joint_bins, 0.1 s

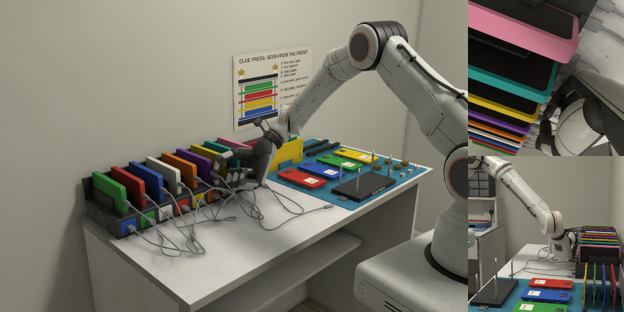R joints 8 52 80 35 84 35, 729 167 96, 12 99 2, -10 3 -99, 0, tips 24 53 154, 26 80 157, 9 64 89, -14 61 79, -31 59 72. Torso joints 518. Base. Camera -287 748 572, 79 -51 -34, -55 -84 -2

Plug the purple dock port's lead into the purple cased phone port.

128 128 128 128 128 128 0 128 128 128 128 128 128 128 128 128 128 128 128 128 128 128 128 128 128 128
